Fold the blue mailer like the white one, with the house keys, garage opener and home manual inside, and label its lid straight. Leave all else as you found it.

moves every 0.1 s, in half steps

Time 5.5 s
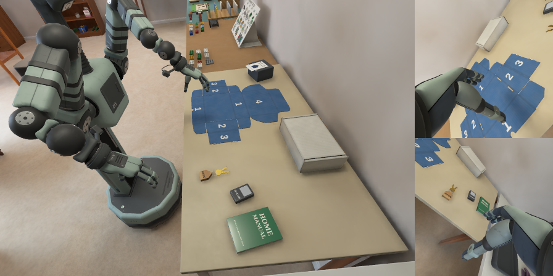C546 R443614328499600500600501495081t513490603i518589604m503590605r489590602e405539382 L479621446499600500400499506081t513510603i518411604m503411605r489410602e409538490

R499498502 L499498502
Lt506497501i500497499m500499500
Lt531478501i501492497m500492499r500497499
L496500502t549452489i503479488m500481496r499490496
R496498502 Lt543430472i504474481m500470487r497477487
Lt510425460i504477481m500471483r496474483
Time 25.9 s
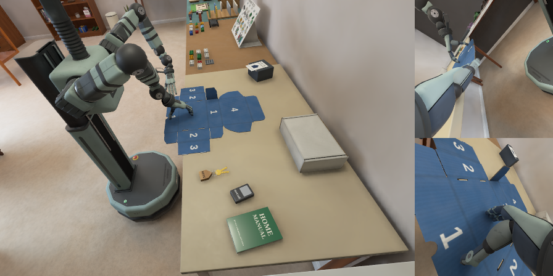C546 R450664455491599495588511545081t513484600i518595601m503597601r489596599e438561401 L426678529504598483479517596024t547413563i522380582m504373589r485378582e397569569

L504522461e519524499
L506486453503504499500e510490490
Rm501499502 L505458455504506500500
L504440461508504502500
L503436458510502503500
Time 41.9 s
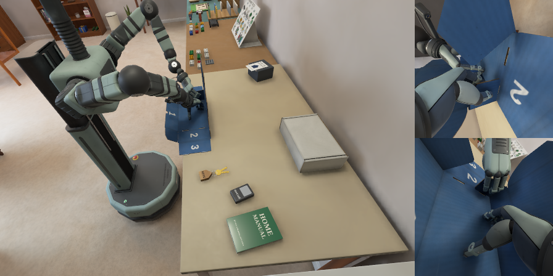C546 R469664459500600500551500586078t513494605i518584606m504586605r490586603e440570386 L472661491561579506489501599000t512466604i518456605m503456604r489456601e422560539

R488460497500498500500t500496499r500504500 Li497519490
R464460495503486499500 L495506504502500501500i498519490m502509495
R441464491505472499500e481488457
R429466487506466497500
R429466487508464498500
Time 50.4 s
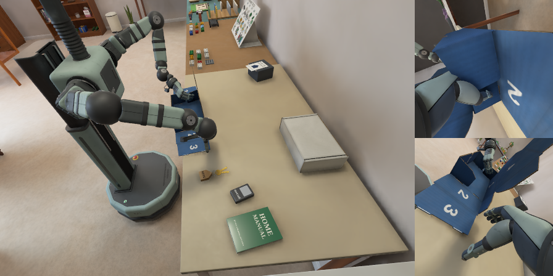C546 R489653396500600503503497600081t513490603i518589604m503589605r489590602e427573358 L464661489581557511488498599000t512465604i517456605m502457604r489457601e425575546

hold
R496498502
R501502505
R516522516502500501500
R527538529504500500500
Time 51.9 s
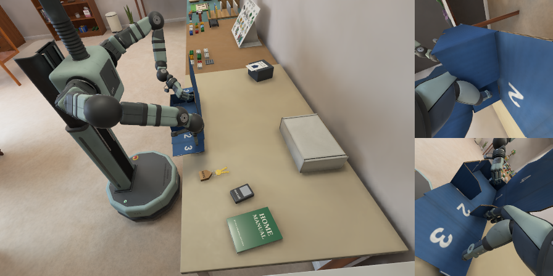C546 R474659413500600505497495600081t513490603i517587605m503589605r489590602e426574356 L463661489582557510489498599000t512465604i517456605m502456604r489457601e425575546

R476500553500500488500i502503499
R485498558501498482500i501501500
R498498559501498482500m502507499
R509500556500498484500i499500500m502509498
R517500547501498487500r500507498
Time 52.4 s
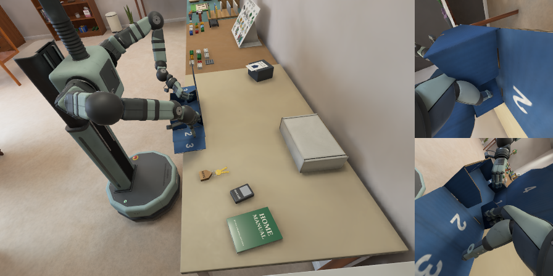C546 R472659427513599506496495600081t513490603i518589604m503590605r490584604e428573358 L463662490581557512487497599000t513466604i517455605m503458604r490459600e425575547

R520496530500498493500m500501500r499508498
R504480500499500502500m500498500r499506498
R484460479500500512500r498507498
R471436467501504519500r497505498e464476470 L498512496
R464426458501506522500
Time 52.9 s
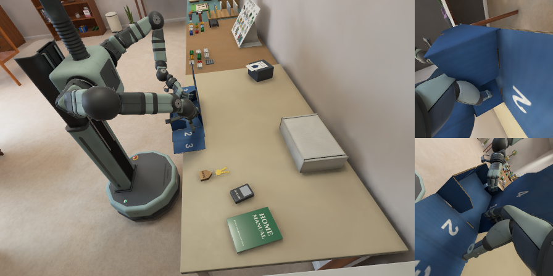C546 R470651426508599506497495600081t513490603i517589604m504590605r490593601e425569357 L463662490581557512487498599000t513466604i517455605m503458604r490459600e425575546

R456444440507508516500r498501499
R449472420513508510500r500498501
R446496409518506506500r501497501
R447508407520506502500r501497501
R447512407519506499500
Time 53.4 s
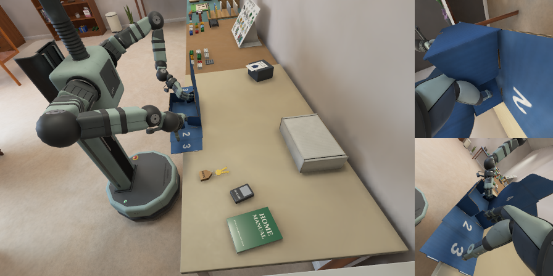C546 R457644405501598518504482598081t513490603i517589604m504589605r489591602e403574338 L463662490581557511488498599000t513465604i517455605m502457604r490458600e425575547

R447516407519506499500e401594443
R454526408519508499500e410622460
R458536409519508499500e423622481
R461540408522508499500e438594496
R463540412519508499500e455558502
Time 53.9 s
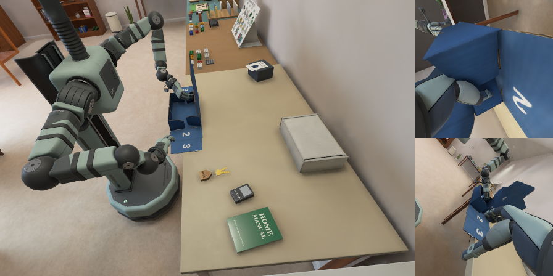C546 R445652381505592538510462592081t513490603i517589604m504589605r489590602e379604329 L463662490581557511488498599000t513465604i517455605m502457604r490458600e425575547

R477524445510504499500
R492506482502502501500
hold
hold
hold
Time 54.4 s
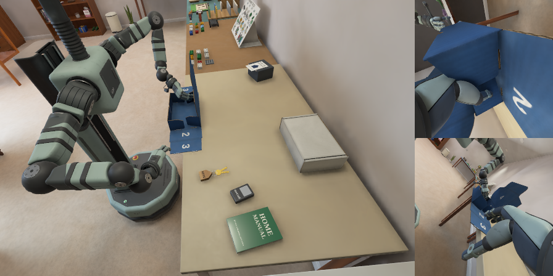C546 R442655374506591542513458590081t513490603i517589604m504589605r489590602e376607329 L463662489581557511488498599000t513465604i517455605m502457604r490458600e425575546

R500500500
R502500501
hold
hold
hold
L506512501
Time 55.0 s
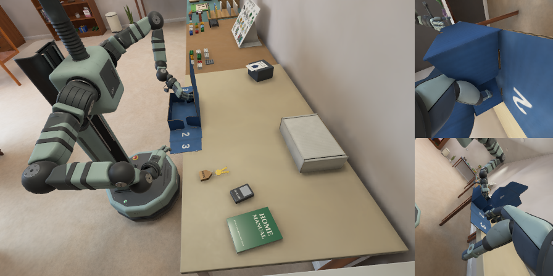C546 R442655374506591542513458590081t513490603i517589604m504589605r489590602e377607329 L463662489581557511488498599000t513465604i517455605m502457604r490458600e425575546

L513512501
L519512504
L523512504
L522512506t504469481m502509495r501502499
R501498503 L520512505
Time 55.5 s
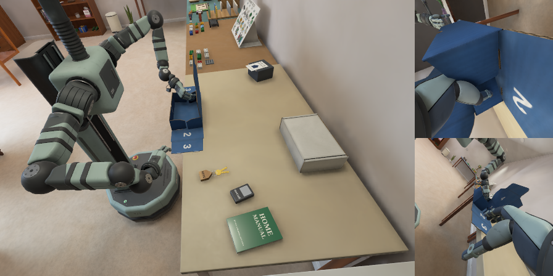C546 R442655374506591542513458590081t513490603i517589604m504589605r489590602e377607329 L467662489581557511489498599000t513465604i518455605m505457604r490458600e425574545

L520512505
L520512505
hold
Lm498510494
L506512506
hold
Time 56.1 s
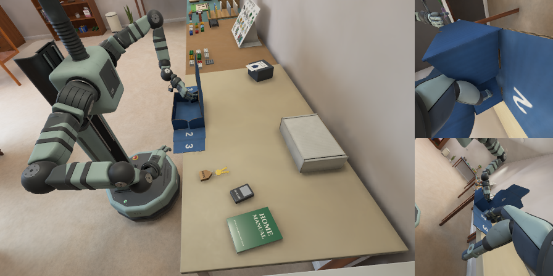C546 R442655374506591542513458590081t513490603i517589604m504589605r489590602e377607329 L469662490582557510489498599000t514465604i518455605m507457604r490458600e426573544

R498504503503500499500 Lt504469482m497511494
R495532509514508496500
R490562513525516493500
R488574516527518493500 Li498521489m500510494
R491574520528518491500
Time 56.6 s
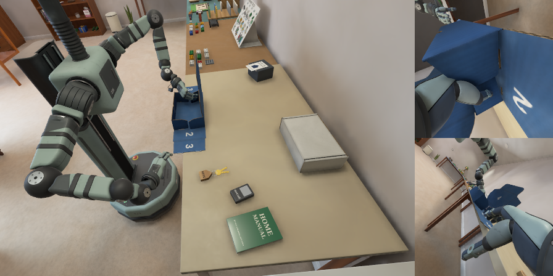C546 R440668377515581556519441579081t513490603i517589604m504589605r489590602e371615330 L469662490582557511489498599000t514465604i518455605m506457604r490458600e426573544

R494574522530518492500
R497574526526516494500e492546518 Lm498511493
R510562531514510496500e512530511
R519546534504504498500e524524511
R524526535500502500500 Lm502508495
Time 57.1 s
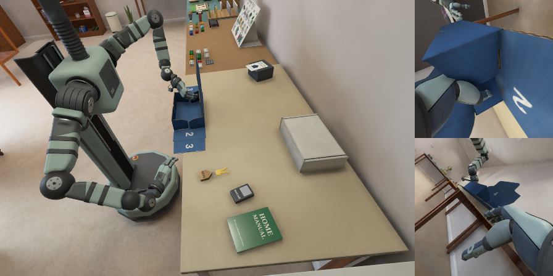C546 R443684385524570567524429566081t513490603i517589604m504589605r489590602e372626335 L469662490582557511489498599000t514465604i518455605m501457604r490458600e426573544

R522506534
R514486524
R507470516 Lm500510494
R502462508
R502460504
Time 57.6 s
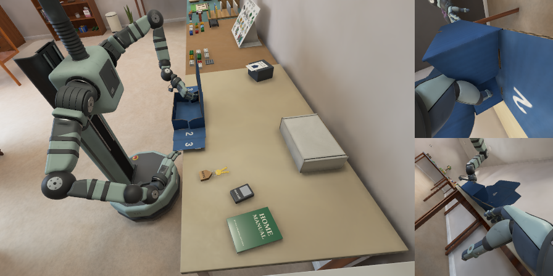C546 R446678390524571566524429566081t513490603i517589604m504589605r489590602e372627335 L469662490582557511489498599000t514465604i518455605m505457604r490458600e426573544

R502458504
R501454505
R505448512500496500500m499501500
R511442518500494500500
R514442527496492500500e512490495
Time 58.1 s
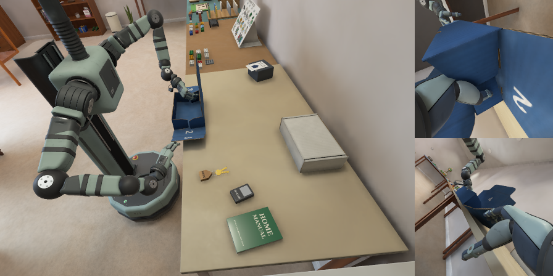C546 R448664392522571567522430568081t513490603i517589604m503589605r489590602e371622333 L469662490582556511489498599000t514465604i518455605m505457604r490458600e426573544

R513444533490490501500e520482493
R516444540484486504500m500502500e538458487 L502514504
R518450541477486503500e550444485 Lt505470482m499511493
R516464532479488500500e544438488
R511478518484492500500e533432491
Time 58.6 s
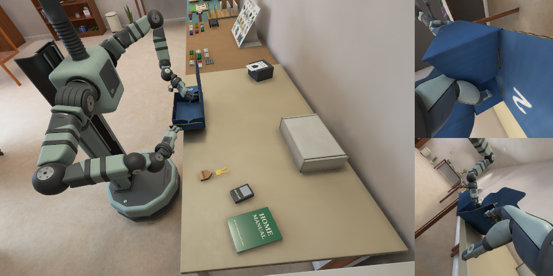C546 R452652401514582556515442580081t513490603i517589604m503590605r489590602e381611330 L469662490582557511489498599000t514465604i518455605m505457604r490458600e426573544

R510484494484500500500e525406489
R514484492482502499500e538370499
R512482523484492500500m501501500e570368520
R516476544479484500500e578396533
R522472545471484497500
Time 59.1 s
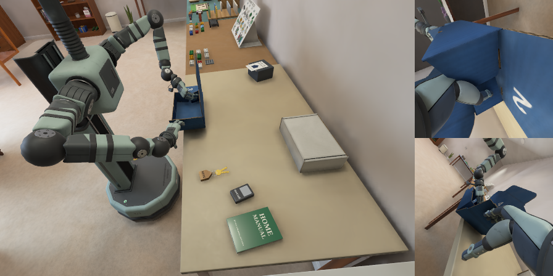C546 R455648405511591541509458590081t513490603i517589604m504590606r489590602e395581333 L469662490582557511489498599000t514465604i518455605m505457604r490458600e426573544

R524468539466488494500
R521470535465488493500
R520472537466488492500m499501499
R520474542467490493500
R519474543467490490500
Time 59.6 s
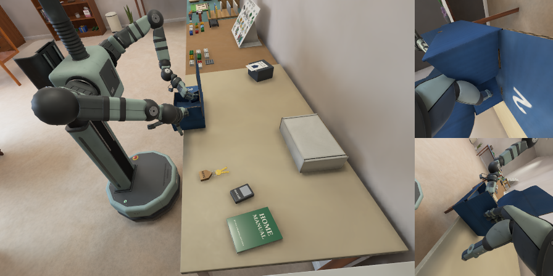C546 R461641414514598511497489599081t513490603i517589604m504589605r489590602e408561347 L469662490582557511488498599000t514465604i518455605m505457604r490458600e426573544

R515478539471492490500
R508488523484496495500m499502500
Rm499503500
R500500500
hold
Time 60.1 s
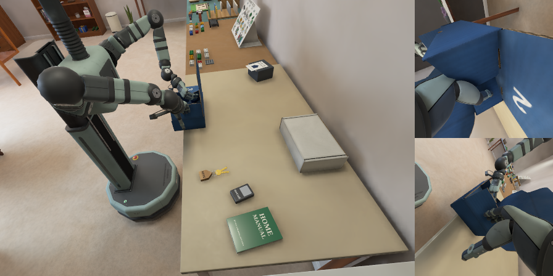C546 R463639417517599501494500600081t513490603i517589604m503590606r489590602e412553355 L470662490582557511489498599000t514465604i518455605m505457604r490458600e426573544

hold
R500496523500498496500t500501500i500499500m500498499r500498500
R502492545501498491500t500505501i500496501m501494500r500495500
R503494555501500491500t500508501i500493501m500492500r500492500
R503498555500500488500t500508501i500494500m500491500r500490500
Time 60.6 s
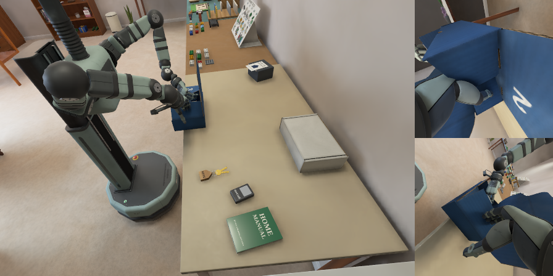C546 R463638426523597502493500600073t513496604i518580606m503582606r489584602e414552358 L470662490582557511488498599000t514465604i518455605m505457604r490458600e426573544

R502510552501500487500t500506500i500497499m500496499r500494500 L502510504500502500500i498520490m499512493r500503498
R502522548502500485500t500505500i500498500m500495500r500494500 L502506504501502503500
R503536539501500482500t500502500m500499500 L503504502501500503500
R506544529500500479500t500506500i500499500m500497500 L502502501500500504500m500511494
R508550518500500479500t500512501i500495500m500496500 L502498501500502504500
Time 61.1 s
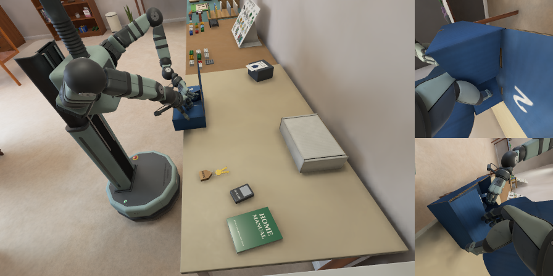C546 R465646436538592503492500600058t513504605i518572606m503576605r489576602e421554365 L470661490579560511489497599000t514465604i518455606m503457604r490458600e425570543

R511552509500500479500t500515500i500493500m500495500e533542503 L502496501500502504500i498521489m500510494
R515552497500500479500t500497499i500504499m500500501 L500498500501500503500m501509495
R518548489501500482500t500492499i500507499m500502500 Lt505470483m500511494
R517540487495504488500i500508499 Lm499514491
R514532487488508493500i500504500 L498500499m500512493
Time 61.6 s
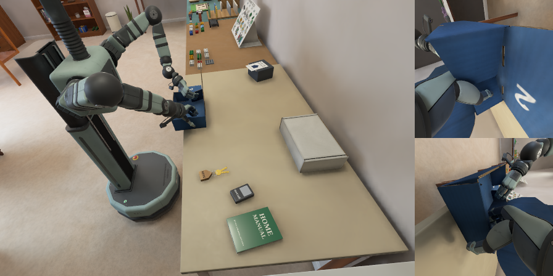C546 R470658435552586501494502600061t513504604i517579604m503575605r489576602e428564365 L470661490578561511489497599000t514465604i518455606m504457604r490458600e425568542

R513528489485508498500
R512526491487508499500i500498501 Lm501508495
R507516495491506499500i501497501 Lm502506496
R502504497i501496500m500499500
Ri501496500 Lm501509494
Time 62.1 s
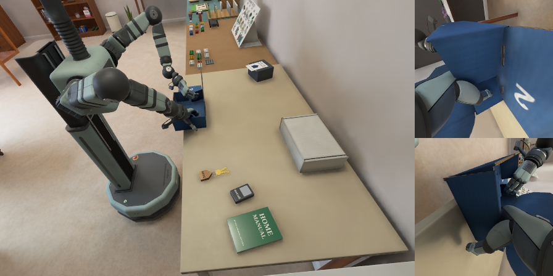C546 R472662434552585492499510599062t513503604i518578605m503576605r489576602e431564370 L470661490578561510489497599000t514465604i518455606m504456605r490458600e425568542

Ri500496500 Lm500511493
Ri500496501
Rt500503500m500498500r500498500
Rt500506500i500498500m500495500r500494500 Lm499514491
Rt500506500i500499500m500495500
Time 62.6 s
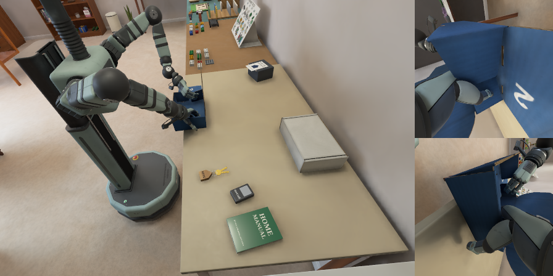C546 R472662434552585492499510599057t513506604i518577605m503574605r489573602e431564370 L470661490578561510489497599000t515465604i518455605m504457604r490458600e425568542

Rt500506500m500499500r500495500
Rt500505500m500501500r500495500 Li498520490m501509495
Rt500505500r500495500 Lm501507496
Rr500495500 Lm501509495
Rt500504500r500500501 Li498520489m500512492
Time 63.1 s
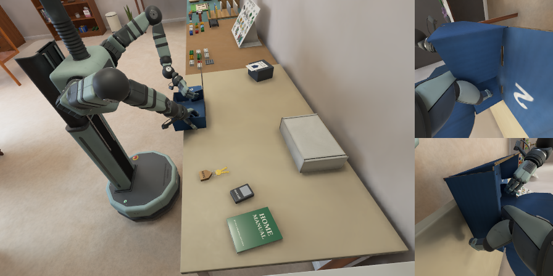C546 R472662434552585492499510599050t513513604i518577605m503574605r489567602e431564370 L470661490578561510489497599000t514465604i517455606m504456605r490458600e425568542

Rr500501500 Lm501511494
Rt499503500
Rt499503500 Lt504470482i497519490m502507496
Li497519490m502505497
Rt500502500
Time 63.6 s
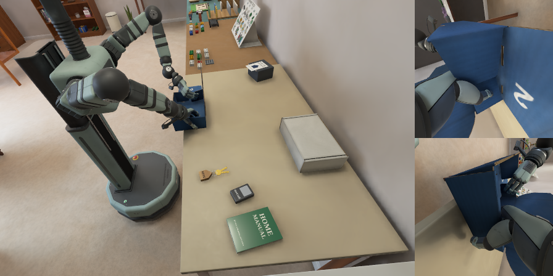C546 R472662434552585492499510599046t512517604i518578605m503574605r489569602e431564370 L470661490578561510489497599000t514465604i519455605m502456605r490458600e425568542

Rt500502500 Lm501509494
Rt500502500 Li497520490m502509495
Rt500502500 Lm502508496
Rt500502500
Rt500502500 Lt504471483m501511494
Rt500502500
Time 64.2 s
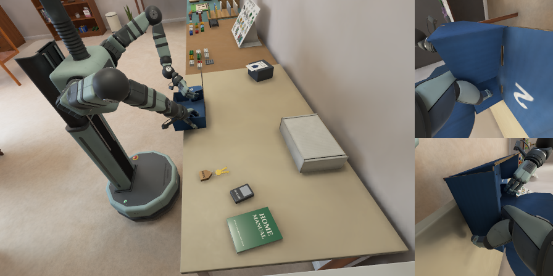C546 R472662434552585492499510599044t513520604i518578605m503574605r489569602e431564370 L470661490578561510489497599000t514465604i518454606m502457605r490457600e425568542

Rt500502500 Lm502508495
Rt500502500 Lm503506497
Rt500502500 Lm502507496
Lm501511493
Rt500502500
Rt500504499i500495501m500498500r500501500 Li497521489m501510494
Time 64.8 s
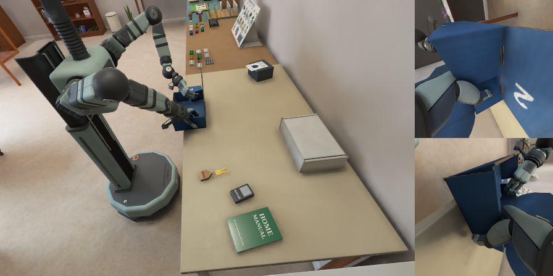C546 R472662434552585492499510599041t513523604i518578605m503574605r489569602e431564370 L470661490578561510489497599000t514465604i518455606m503457604r490458600e425568542

Rt502517494i499486500m500493499r501500500
Rt503528488i499479499m500489499r500499500
Rt503526488i499479498m500490499r500498500 Lm503506497
Rt503524488i500481496m500491498r500495500
Ri500480496m500491498r500495500 Lt503471483m502508496r501503499
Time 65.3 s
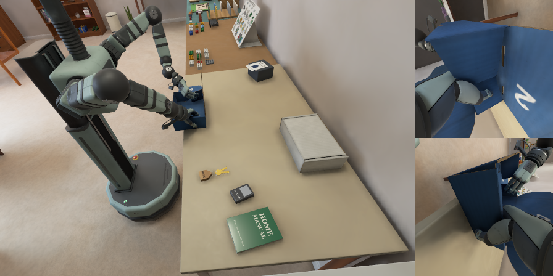C546 R472662433552585491499511599020t514534601i517567605m503566604r490567602e431564370 L470661490578561511489497599000t514465604i519455606m503457605r490458600e425568542

Rt502524488i500481496m501491498r500495499 Lm501511493
R498496503507496500500i500482496m501492499r500495499
R498492503512492500500t502521489m500492499r500495499 Lm501509494
R498492503513490501500t502521489i499485495m500492498 L498500496
R498492503513492501500t502521489i499486496r500497500
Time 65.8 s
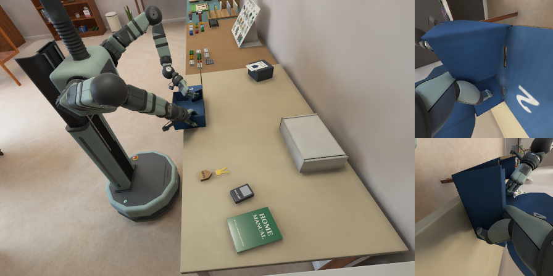C546 R472662433551586499495505600006t514539601i518558604m504558604r490559601e430566366 L470661491578561511489497599000t514465604i519455606m502458604r491459600e425568542

R498492503510494499500t502523487m500494498r500497500 Lt503470483m502507496
Rt502525486
R498496503i500488496m500494498r500497500
Li497521489m501510494r500501500
Rt502526485i500488496r500497500
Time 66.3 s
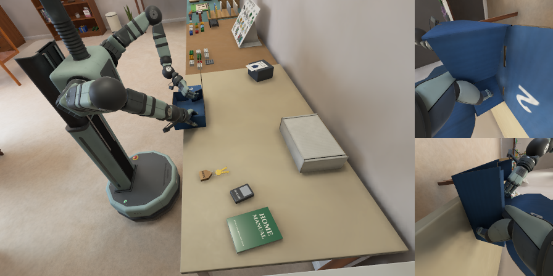C546 R472661433551586502493502600004t514539602i518555604m503556603r490557601e429567364 L470661491578561511489497599000t515465604i519455606m503458604r491459600e425568542

R498496503t502523487i500490497m500495499
R496502502504498498500t501520490i500492498m500496500 Lm502506497r500502499
R497510501503498495500t500517491i499493498m500497499
R497514501503498495500t500516492i499495498m500498499
R498520499502500497500t500515493i500496499 Lt502470483m502508496r500503499
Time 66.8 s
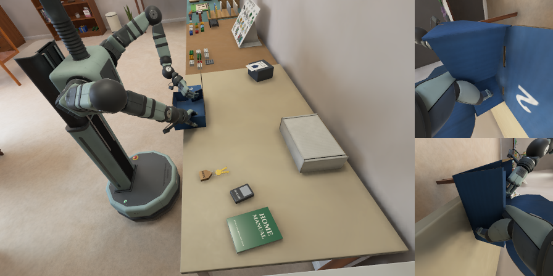C546 R472662433553585503493500600005t513538603i517555604m503556604r489556602e430568364 L470661491578561511489496599000t514465604i518455606m502457604r490459600e425568542

R498522499t500514494i500497499m500499500
R499524497t502516492i500495499m500498500 Lm502508495
R498528496499496497500i500496499 Lm501509494r501504498
R499530495t503516492 Lm500511493
R499530495t503516493m500499500 Lm500512492
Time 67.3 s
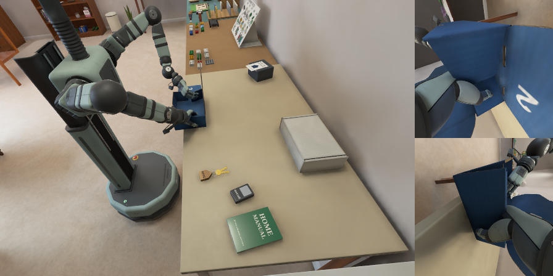C546 R472662434554584504494499600005t512537603i517554604m503555604r489556602e430569364 L470661491578561511489497599000t514465604i518455606m505458604r490459601e425568542

hold
Lm500511493r500503499
Lm501507496
Rt503516493
Rt503514494i500499500m501500500 Lm501508495r501504498
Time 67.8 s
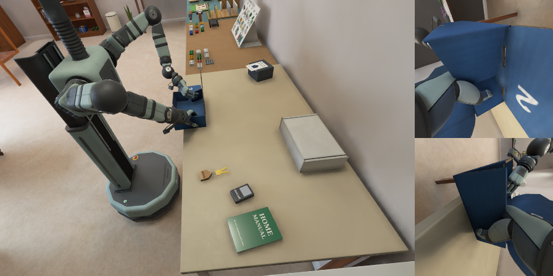C546 R472663434553585504494500600005t512537603i518554604m503555604r489555601e430569364 L470661491578561511489496599000t514465604i518455606m502458604r490460601e425568542

Rt502511496i500501500m500501500r500499500 Lm502507496r501505498
Rt502508497i500502500m500502500
Rt502507498i500502501
Rt502506498i500502501
Rt502505498i500502500m500501500 Lm501508495
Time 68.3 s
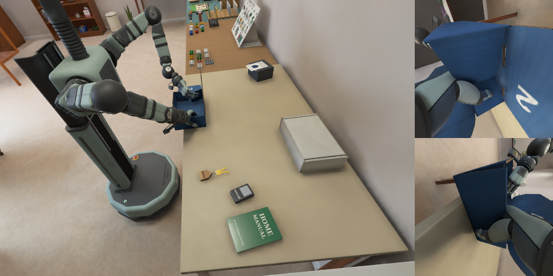C546 R472663434553585504493499600009t512535604i518557605m503557604r489555602e430569364 L470661491578561511489497599000t514465604i518455606m503458604r490460601e425568542

Rt502505498i500502500r500500501
Rr500501500
Rt502505499m500501501 Lm502506496r501505497
Rr500501500
Ri500501500
Lt502470483m502508495
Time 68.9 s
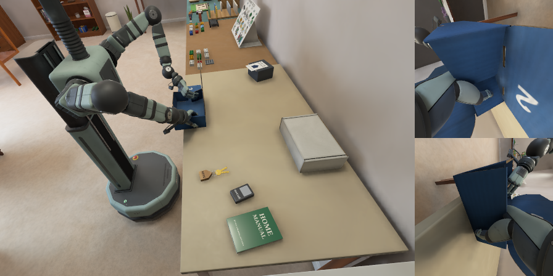C546 R472663434553585505493499600012t512534604i518559605m503559605r489556602e430570364 L470661491578561511489497599000t514465604i518455606m503458604r490460601e425568542

Rt501505498
Rr500499500 Lm501509494
Lm500511493
R498526492 Lm499512492
hold
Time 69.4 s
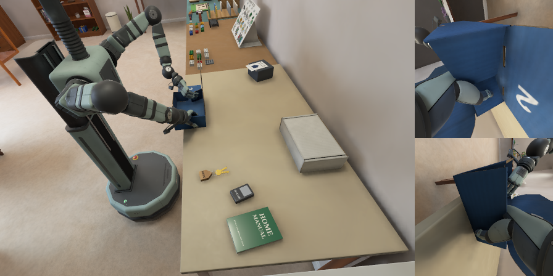C546 R472663434553585505493499600013t512534604i518560605m503559605r489555602e430570364 L470661491578561511489497599000t514466604i518455605m504458604r490460601e425568542

Lm501508495
hold
Lt501470483m500509494
hold
Lm500511493
Lm498514490
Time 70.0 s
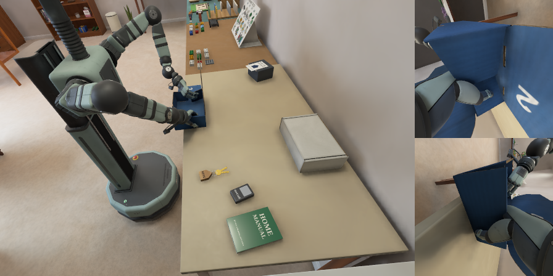C546 R472663434553585505493499600013t512534604i518560605m503559605r489555602e430570364 L470661491578561511489497599000t514466604i518455605m504458604r490460601e425568542

Lm499513492
Lm501507496
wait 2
Lm501509495
hold
Lm500511493
Lm498514491
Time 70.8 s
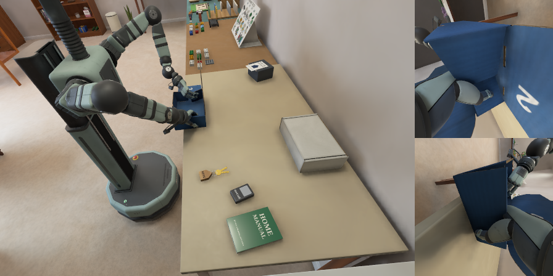C546 R472663434553585505493499600013t512534604i518560605m503559605r489555602e430570364 L470661491578561511489497599000t514466604i518455605m506458604r490460601e425568542

hold
Lm500509494r501505497
Lm501508495
Lm500510494
Li498520490m498514490
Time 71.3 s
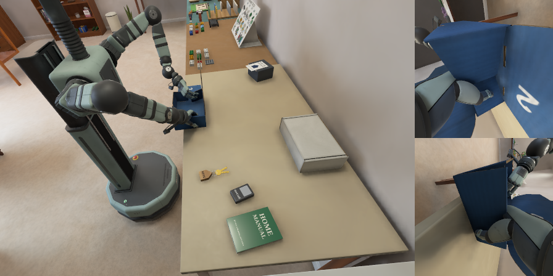C546 R472663434553585505493499600013t512534604i518560605m503559605r489555602e430570364 L470661491578561511489497599000t514466604i518455605m506458604r490460600e425568542

hold
Lm501508495
Li498520489m501506496
Lm500508495
Lm499511493
